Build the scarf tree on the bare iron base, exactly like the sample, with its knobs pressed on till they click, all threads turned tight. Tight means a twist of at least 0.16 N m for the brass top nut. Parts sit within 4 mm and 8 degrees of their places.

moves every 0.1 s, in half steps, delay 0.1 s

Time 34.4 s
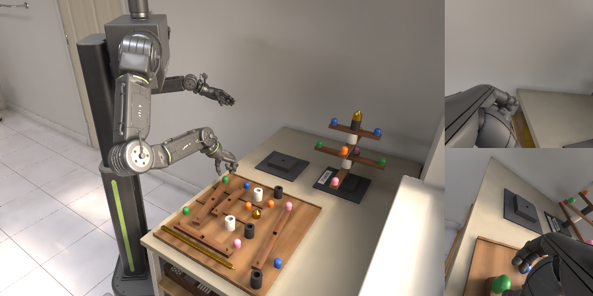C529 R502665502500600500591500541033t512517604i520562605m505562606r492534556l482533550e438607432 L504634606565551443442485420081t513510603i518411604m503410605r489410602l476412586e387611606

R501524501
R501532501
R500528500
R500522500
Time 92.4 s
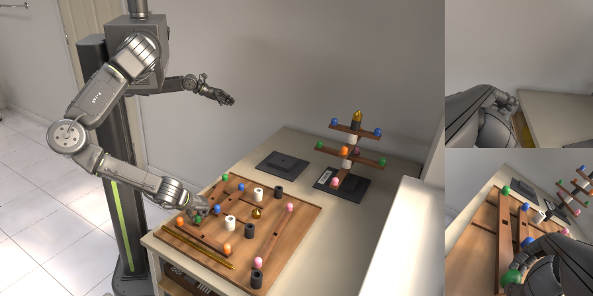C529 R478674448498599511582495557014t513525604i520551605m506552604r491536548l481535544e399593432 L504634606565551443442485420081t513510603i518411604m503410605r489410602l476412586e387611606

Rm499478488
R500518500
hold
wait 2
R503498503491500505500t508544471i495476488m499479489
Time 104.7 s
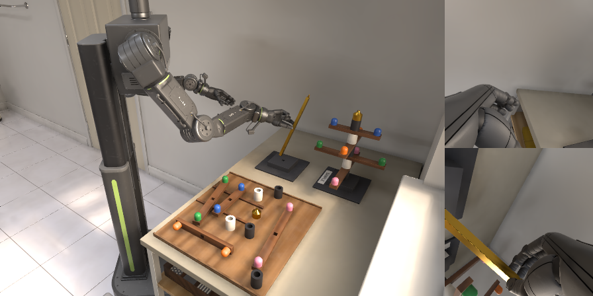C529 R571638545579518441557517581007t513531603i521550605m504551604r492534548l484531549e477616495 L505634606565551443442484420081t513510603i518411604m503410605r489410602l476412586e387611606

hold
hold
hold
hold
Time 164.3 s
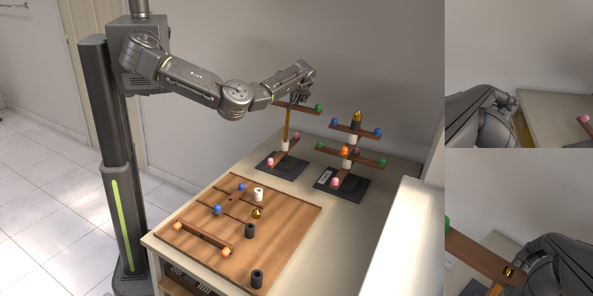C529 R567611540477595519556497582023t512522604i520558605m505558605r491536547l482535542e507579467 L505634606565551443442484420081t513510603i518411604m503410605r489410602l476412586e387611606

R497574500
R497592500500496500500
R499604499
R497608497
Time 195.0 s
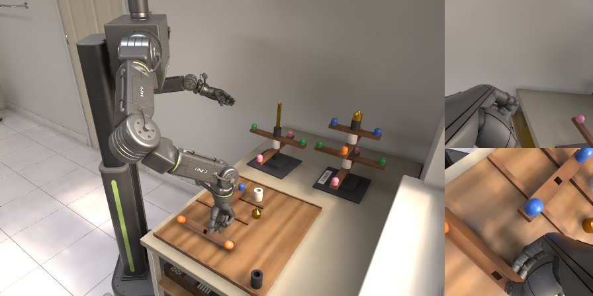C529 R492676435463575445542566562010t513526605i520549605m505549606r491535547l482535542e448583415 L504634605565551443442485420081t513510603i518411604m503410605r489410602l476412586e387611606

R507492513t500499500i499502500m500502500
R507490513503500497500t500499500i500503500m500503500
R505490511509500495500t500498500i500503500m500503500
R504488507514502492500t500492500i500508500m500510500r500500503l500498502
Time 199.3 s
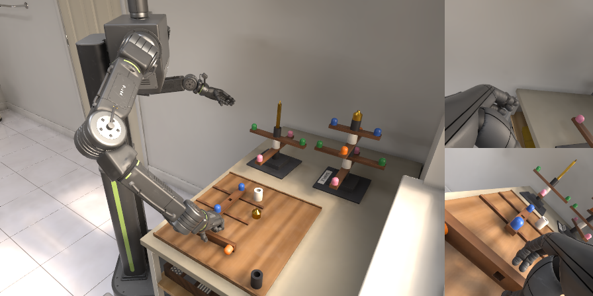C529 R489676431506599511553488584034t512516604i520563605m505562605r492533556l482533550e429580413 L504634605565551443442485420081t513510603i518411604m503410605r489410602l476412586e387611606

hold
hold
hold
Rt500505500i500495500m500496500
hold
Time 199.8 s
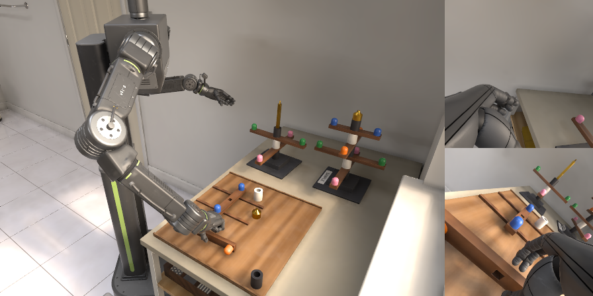C529 R490676431506599511553488584033t512516604i520562605m505562605r492533556l482533550e429580413 L504634605565551443442485420081t513510603i518411604m503410605r489410602l476412586e387611606

Ri500495500m500496500
Rt500504500i500495500m500496500
Rt500504500i500495500m500496500
Rt500504500i500495500m500496500
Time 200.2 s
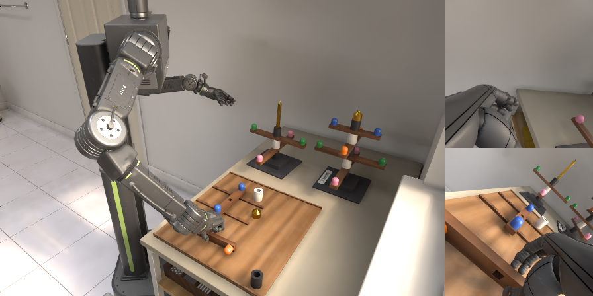C529 R490676431506599511553488584021t513522604i520555605m505556605r492533556l482533550e429580413 L504634605565551443442485420081t513510603i518411604m503410605r489410602l476412586e387611606

Rt500504500i500495500m500496500
Rt500504500i500495500m500496500
Rt500504500i500495500m500496500
Rt500504500i500494500m500496500
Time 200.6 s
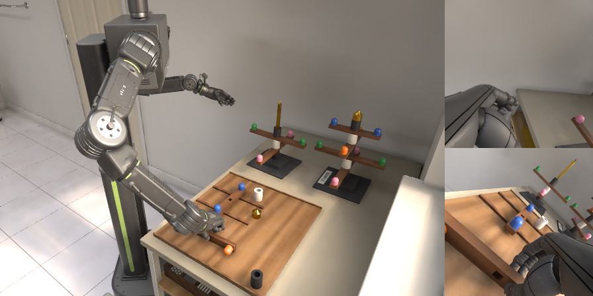C529 R490676431506599511553488584013t513526605i520551606m505552605r492533556l482533550e429580413 L504634605565551443442485420081t513510603i518411604m503410605r489410602l476412586e387611606

Rt500499500i500499499m500496500
Rm500495500
Rt500507498i499495498m500499499
Rt501515496i499492498m500498498r500500498l500500499
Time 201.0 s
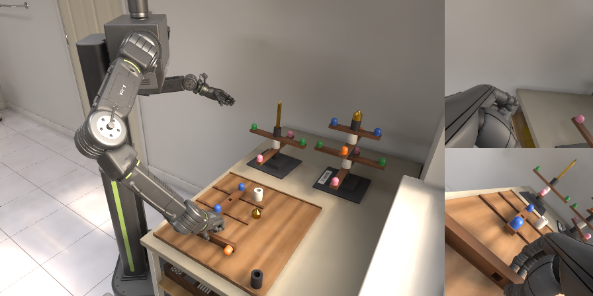C529 R490675431506599511553488584012t513524605i520549605m505548606r492533556l482533550e429580413 L504634605565551443442485420081t513510603i518411604m503410605r489410602l476412586e387611606

Rt502520494i498490498m500496497l500500498
Rt502519494i498490497m500494497r500500497
R501498504493500504500t502517494m500493497l501500498
R504496507480500511500i498489496r500500498l501500498
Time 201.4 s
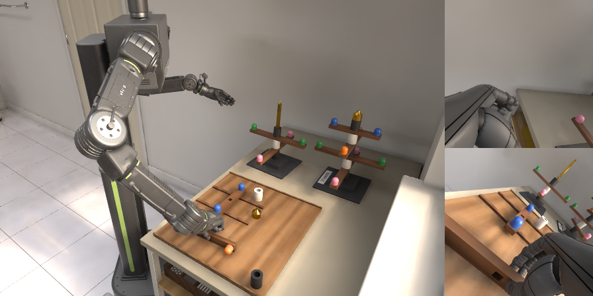C529 R490676431506599511553488584009t512527605i520549606m505550605r492533553l482533548e429580413 L504634605565551443442485420081t513510603i518411604m503410605r489410602l476412586e387611606

R507496513470498518500r500500498
R507496516465498522500r500500498l500500498
R507498516464500523500
R505498514463500522500r500500498l500500498
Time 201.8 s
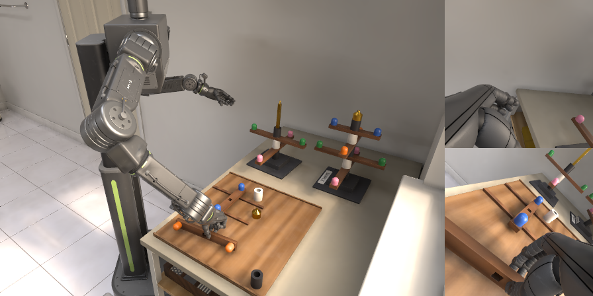C529 R490675433494599491552511585009t512527604i521548606m505549605r492533551l482533546e439571409 L504634605565551443442485420081t513510603i518411604m503410605r489410602l476412586e387611606

R507498513463500522500
R507498513463500522500
R508500512461500523500t503517494r500501498l500501499
R508502512461502523500
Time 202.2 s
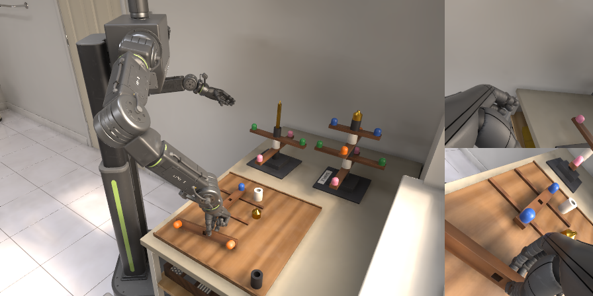C529 R491675434482595473549532581009t512527604i521548606m506550605r492533549l482533544e444569409 L504634605565551443442485420081t513510603i518411604m503410605r489410602l476412586e387611606

R510502510460502521500
R508504512461502523500
R507502510467500517500
R504500507480500511500
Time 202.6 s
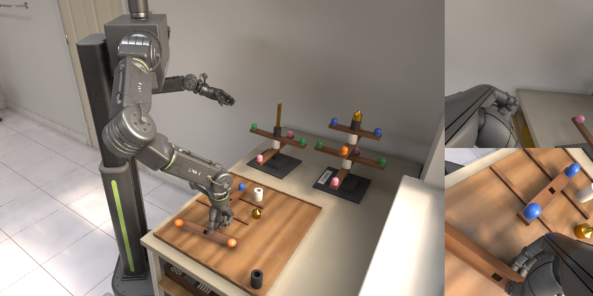C529 R492676435470583453544556570009t512527605i521548606m506549605r492534548l482534544e446577412 L504634605565551443442485420081t513510603i518411604m503410605r489410602l476412586e387611606

Ri497489495r500501499l500501499
hold
hold
R503498506509500497500t503513496i498491497m499495498
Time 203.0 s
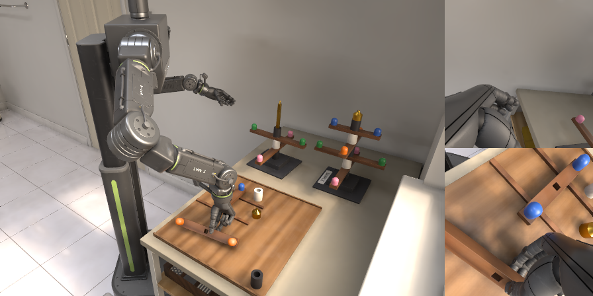C529 R492676435467579448542561567009t512527605i520548606m506549605r492535547l482535543e448581414 L504634605565551443442485420081t513510603i518411604m503410605r489410602l476412586e387611606

R505498509519500493500t501504499i500497499m500498499
R507498510524502491500t500499500i500501500m500501500
R505498511527502491500t500499500i500501500m500502500
R505498511527502491500t500499500i500502500m500502500
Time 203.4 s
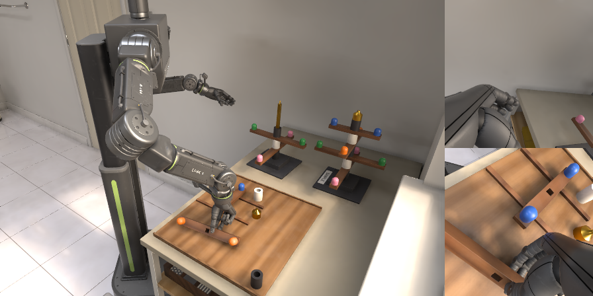C529 R493676437471586458545551573012t512525605i520550606m505551605r492535547l482535543e447579413 L504634605565551443442485420081t513510603i518411604m503410605r489410602l476412586e387611606

R505498511529500490500t500498500i500502500m500503500
R505498511529500490500t500495500i500507500m500505500r500500501l500500501
R507498510527500491500t500489499i500514499m500510500r500499503l500498502
R507498510527500491500t500485499i499517499m500515500l501498505
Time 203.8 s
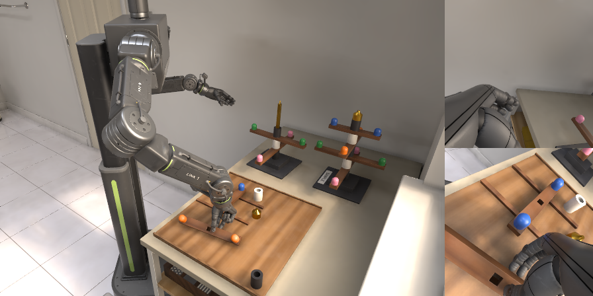C529 R495676440476593473547536581023t512520605i520556606m505556605r492535548l482535544e446577412 L504634605565551443442485420081t513510603i518411604m503410605r489410602l476412586e387611606

R504498510527500491500t500489499m500513500r500499506l500499503
R504498510527500491500t500494500i500507500l500500502
R505498509527500491500i500502500l500500501
R505496509527500491500l500500501
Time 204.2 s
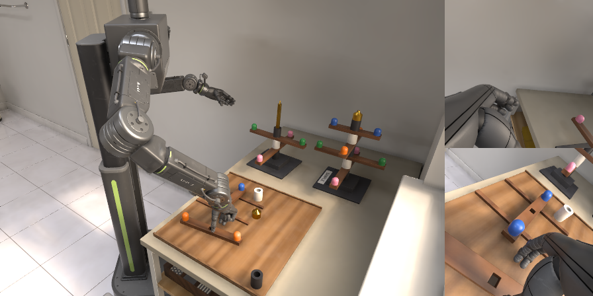C529 R496676442481597488548520585047t512509604i520569605m505569605r492534554l482534547e444578412 L504634605565551443442485420081t513510603i518411604m503410605r489410602l476412586e387611606

R504494507527498491500r500500502l500500501
R503494506520498492500l500500501
Rl501499503
hold
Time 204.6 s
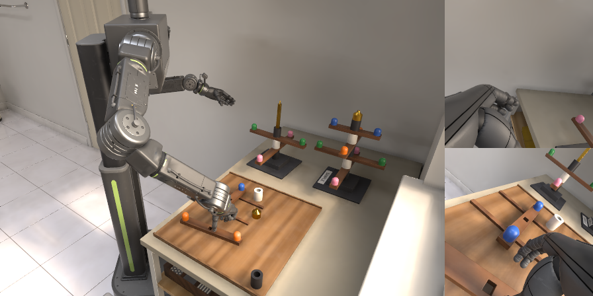C529 R497675443485599500548507587047t512509604i520569605m505569605r492533556l482533549e442579412 L504634605565551443442485420081t513510603i518411604m503410605r489410602l476412586e387611606

R499500501
hold
hold
R493482496505500506500
R488466490512498510500
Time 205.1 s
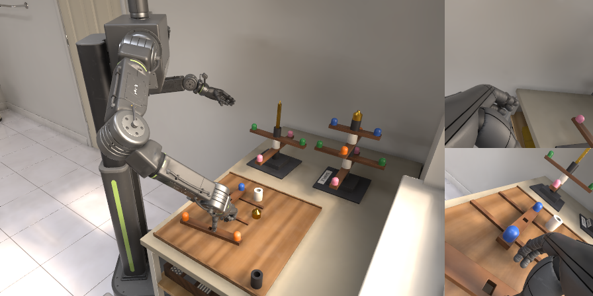C529 R496675442484599501548506587047t512509604i520569605m505569605r492533556l483532550e442579412 L504634605565551443442485420081t513510603i518411604m503410605r489410602l476412586e387611606

R478458480518496513500
R472466477519496512500
R476478481514498509500
hold
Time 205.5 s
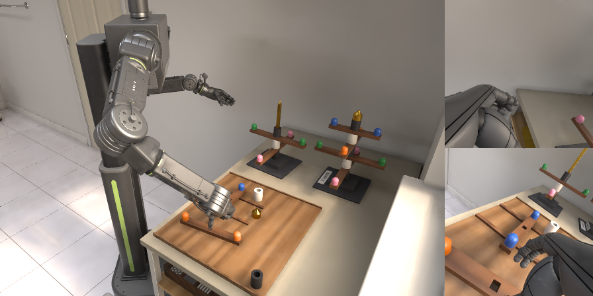C529 R493669440478597510546501589047t512509604i520569605m505569605r492533556l483532550e442576411 L504634605565551443442485420081t513510603i518411604m503410605r489410602l476412586e387611606

hold
hold
hold
R501516501t500505500i500495500m500495500
R501534501
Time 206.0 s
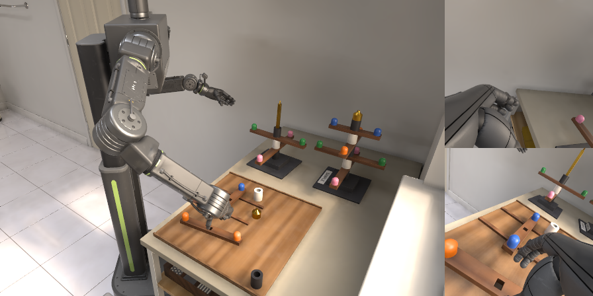C529 R492669439477597512546500589047t512509604i520569605m505569605r492533556l483532550e441575411 L504634605565551443442485420081t513510603i518411604m503410605r489410602l476412586e387611606

R500548503t500505500i500495500m500495500
R500548503t500504500i500495500m500495500
R500538503t500504500i500495500m500495500
R500524503t500504500i500495500m500495500
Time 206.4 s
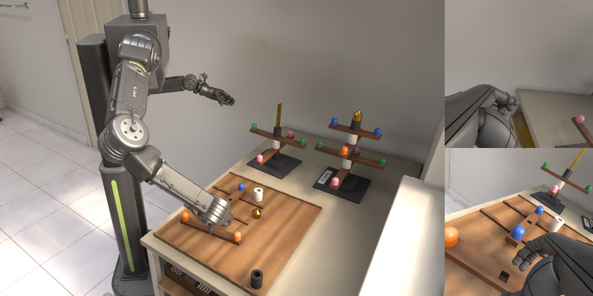C529 R492676439477596512546500589035t512515604i520562605m505562605r492533556l483532550e441583414 L504634605565551443442485420081t513510603i518411604m503410605r489410602l476412586e387611606

Rt500504500i500495500m500495500
Rt500504500i500495500m500495500
R500500500t500504500i500495500m500495500
Rt500499500i500499500m500498500
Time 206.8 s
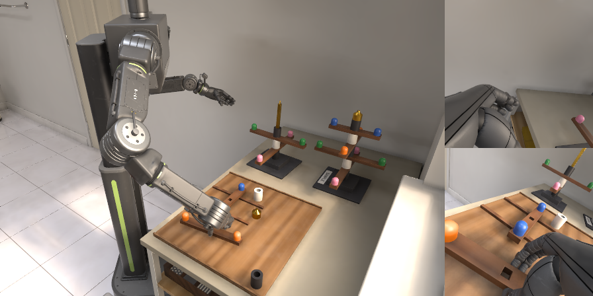C529 R492678439477597512546500589026t513519605i520557605m505557605r492533556l483532550e442586415 L504634605565551443442485420081t513510603i518411604m503410605r489410602l476412586e387611606

Rt501507499i500497499m500497499r499500499l500500499
Rt501515496i499494498m500495497r500500498l500500498
Rt502521494i499492498m499492497r500500497
R499496501i499492498l501500498
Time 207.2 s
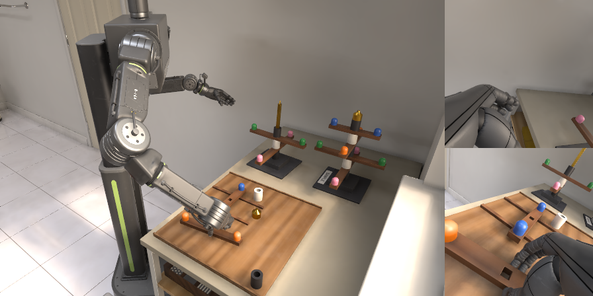C529 R492679439477597512546500589024t513520604i520556605m506556605r492533555l482533549e442586415 L504634605565551443442485420081t513510603i518411604m503410605r489410602l476412586e387611606

R501472504i499490497m499491497r500500497l501500498e503472486
R510446505e505450476
R536422512500506500500r500500498l500500498e512442475
R566414523500516500500r500500498l500500498e520450481
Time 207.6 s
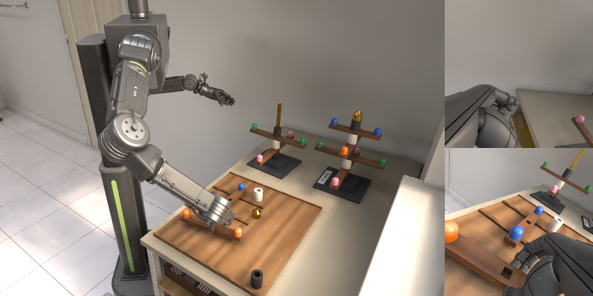C529 R493673439477597512547501588023t513521604i520556605m505556605r492533552l483533547e442582414 L504634605565551443442485420081t513510603i518411604m503410605r489410602l476412586e387611606

R590412531500526500500
R601416534500532500500r500500498l500500498
R607418534501538499500
R608420536501540499500
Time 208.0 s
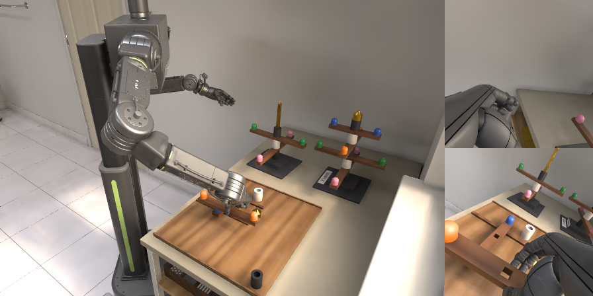C529 R511657445479597515561501579023t513521604i520556605m505556605r492533549l482533544e447574411 L505634605565551443442485420081t513510603i518411604m503410605r489410602l476412586e387611606

R606422537501544499500t501519495r499501499l500501499
R604422540501546499500
R598422545501548499500
R591422549501548499500
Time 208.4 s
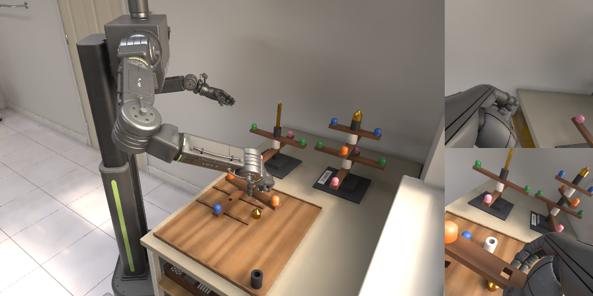C529 R527646450483597520578501563023t512521604i520556605m505556605r491534548l482534544e451574411 L505634605565551443442485420081t513510603i518411604m503410605r489410602l476412586e387611606

R580422556500548500500r500501499l500501499
R575420562500548500500
R567420566501548499500
R559420571501548499500
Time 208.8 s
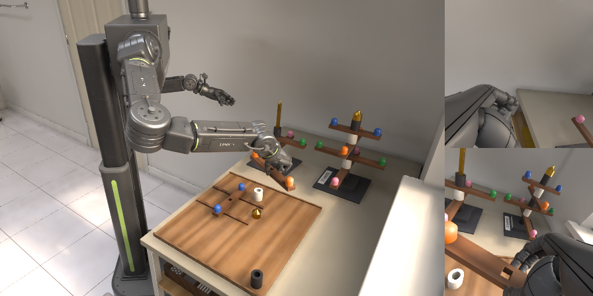C529 R543631461490597524593501536023t512521604i520556605m505556605r492535548l482535543e458575414 L505634605565551443442485420081t513510603i518411604m503410605r489410602l476412586e387611606

R549420575500548497500
R542420579500548497500
R533422584500548497500
R527424590500548500500
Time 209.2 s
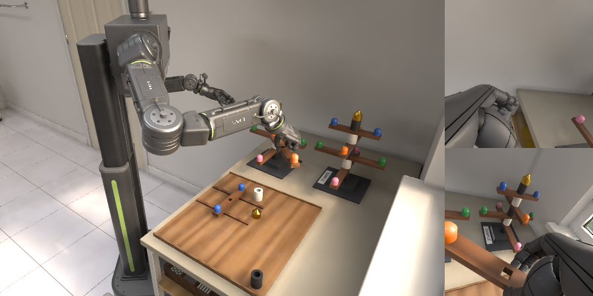C529 R551618474497597525600500509023t512521604i520556605m505556605r492535547l482535543e466580418 L505634605565551443442485420081t513510603i518411604m503410605r489410602l476412586e387611606

R521426598500548500500e580530559
R518430604500548500500e592508562
R512440609501546499500e602466555
R508448611501542499500e610402544
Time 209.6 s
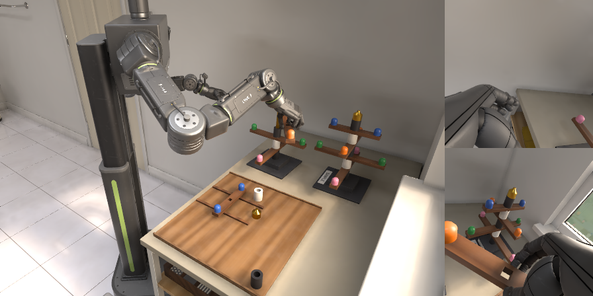C529 R555607491504597525598501481023t512521604i520556605m505556605r492535547l482535543e481582428 L505634606565551443442485420081t513510603i518411604m503410605r489410602l476412586e387611606

R504456612501540499500e619344550
R504460612500540500500e618312573
R502466613500540500500e607306605 Le503500503
R501470617499540501500e591322640
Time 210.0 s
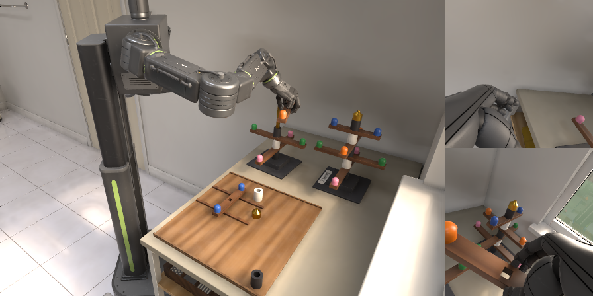C529 R556601512510596525591501460023t512521604i520556605m505556605r492535547l482535543e501555440 L505634606565551443442485420081t513510603i518411604m503410605r489410602l476412586e387611606

R498476623499540499500e569346660
R496480627499538499500e549378677
R492486623499530499500e529410671
R493490606e511434646
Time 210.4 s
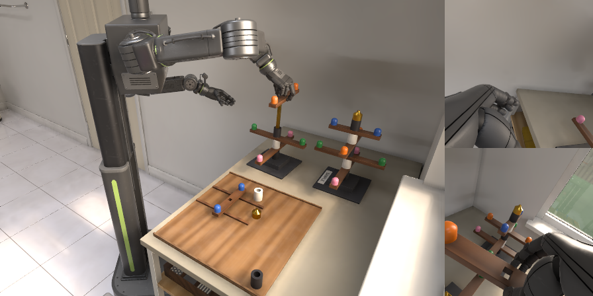C529 R556598533515597521580500441023t512521604i520556605m505556605r492535547l482535543e511532468 L505634606565551443442484420081t513510603i518411604m503410605r489410602l476412586e387611606

R492494579e500454605
R494496544
hold
hold
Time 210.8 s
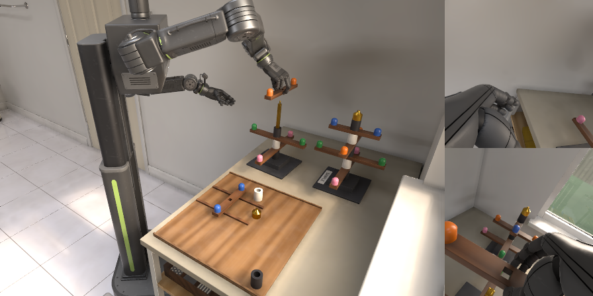C529 R555597543516597520579500438023t512521604i520556605m505556605r492535547l482535543e511526481 L504634606565551443442484420081t513510603i518411604m503410605r489410602l476412586e387611606

hold
Rt503519494m500491497r500501499
hold
hold
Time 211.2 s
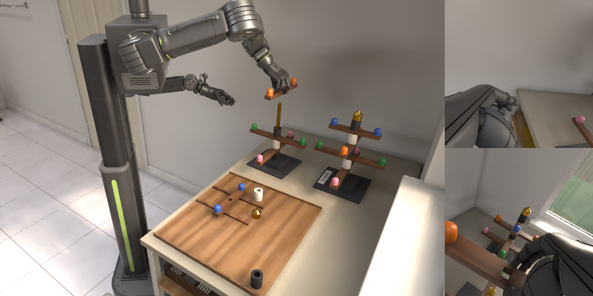C529 R555597543516597520579500438023t513521604i520556605m505556605r492535547l482535543e511527481 L505634606565551443442484420081t513510603i518411604m503410605r489410602l476412586e387611606

R497498497
R496498496
hold
hold
hold
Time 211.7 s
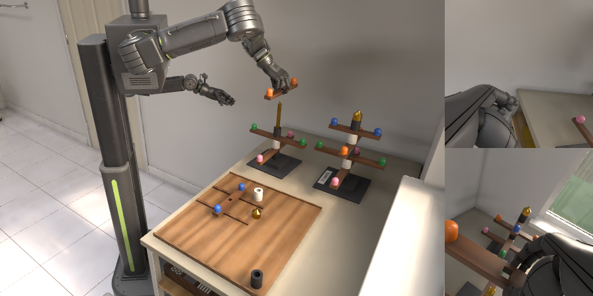C529 R555597543516597520579500438023t513521604i520556605m505556605r492536547l482535543e511526481 L505634606565551443442484420081t513510603i518411604m503410605r489410602l476412586e387611606

R497516503501502499500e500498514
R496532504501504499500e501500527
R494544508503504497500e502506531
R494544508
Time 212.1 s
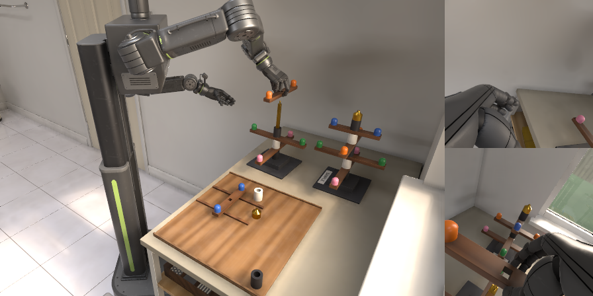C529 R555601544516596521578500437023t513521604i520556605m505556605r492536547l482535543e511526483 L505634606565551443442484420081t513510603i518411604m503410605r489410602l476412586e387611606

R496538504
R496530501501502499500
R497522497
R497516497
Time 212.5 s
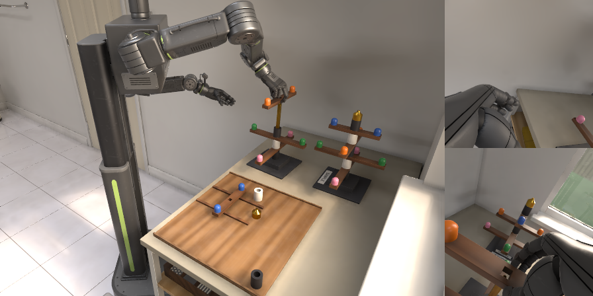C529 R555608545518596521577500436023t513521604i520556605m505556605r492536547l482535543e512530486 L505634606565551443442484420081t513510603i518411604m503410605r489410602l476412586e387611606

R497518497
R497522497
R499518499
hold
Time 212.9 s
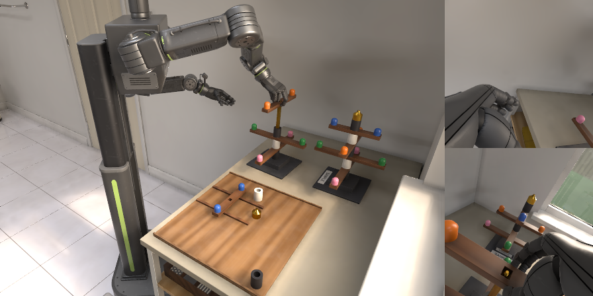C529 R555611545518596521577500436023t513521604i520556605m505556605r492536547l482535543e512531487 L505634606565551443442484420081t513510603i518411604m503410605r489410602l476412586e387611606

hold
hold
hold
R497516497500498500500
R497536497
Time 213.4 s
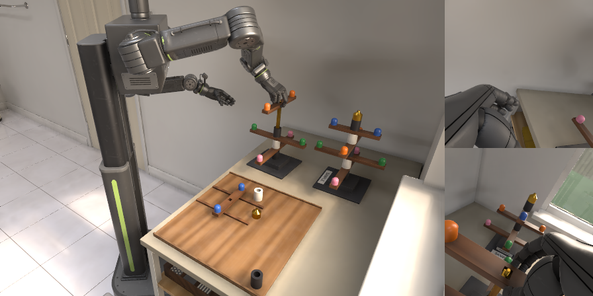C529 R555612545518596521577500436023t513521604i520556605m505556605r492536547l482535543e513533487 L505634606565551443442484420081t513510603i518411604m503410605r489410602l476412586e387611606

R497562497500498500500e507536516
R500580497500498500500
R499588499500496500500e510574510
R497588497e507580499
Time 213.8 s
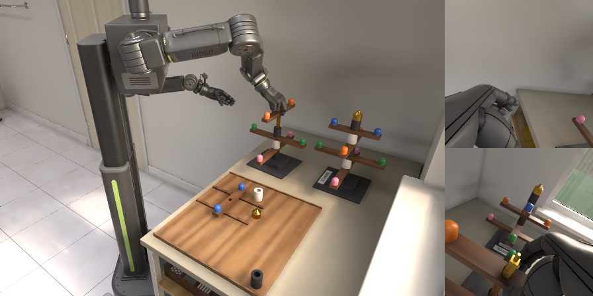C529 R555625545517596521578500437023t513521604i520556605m505556605r492536547l482535543e514541489 L505634606565551443442484420081t513510603i518411604m503410605r489410602l476412586e387611606

R497574497e506576495
R499556496e502568493
R497530497
R497514497
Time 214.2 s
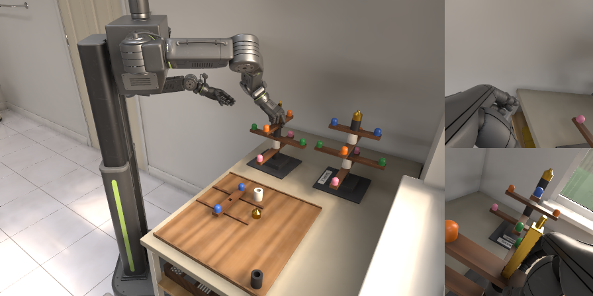C529 R555635545517596521579500438023t513521604i520556605m505556605r492536547l482535543e515551489 L505634606565551443442484420081t513510603i518411604m503410605r489410602l476412586e387612606

hold
hold
Rt501519494i498490497r500501500
hold
Rt500510498i499495499m500495499
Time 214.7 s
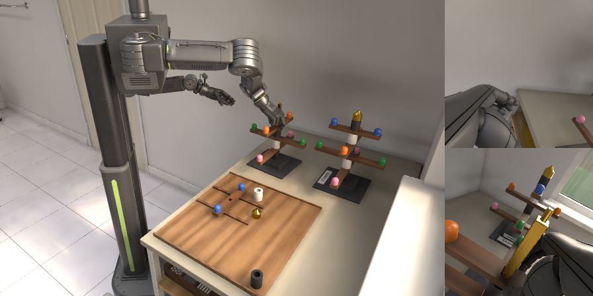C529 R555636545517596522579500438023t513521604i520556605m505556605r492536547l482535543e515553488 L505634606565551443442484420081t513510603i518411604m503410605r489410602l476412586e387611606

Rt501500500i501500500m500499500r500499500
R499498499500498500500t501499500i501501500m500501500r500499500
Rt501499500i501502500m500502500
Rt500499500i500502500m500503500
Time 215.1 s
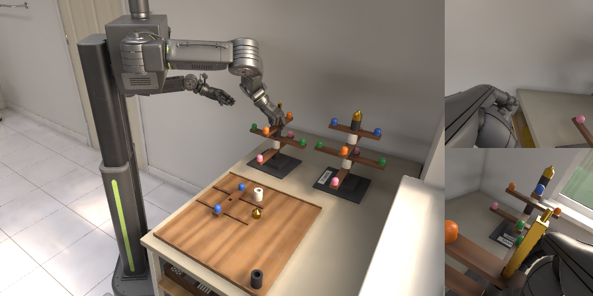C529 R555636545517596522579500439026t513518604i520557605m505557605r492535547l482535543e515553488 L505634606565551443442484420081t513510603i518411604m503410605r489410602l476412586e387611606

Rt500498500i500503500m500503500
R492490488t500492500i500508500m500508500r500499503l500500502
R478472471501502499500t500490500i500511500m500511500l500499503
R469446452r500499506l500498505
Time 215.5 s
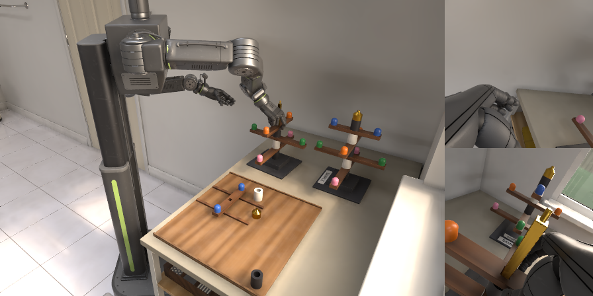C529 R555636544517596522579500439032t513516605i520561605m505561605r492535547l482535543e515553488 L505634606565551443442484420081t513510603i518411604m503410605r489410602l476412586e387611606

R466420435l500499503
R466414417l500500503e488424409
R462424398500498500500r500500502l500500502
R459460387501496499500r500500502l501500503
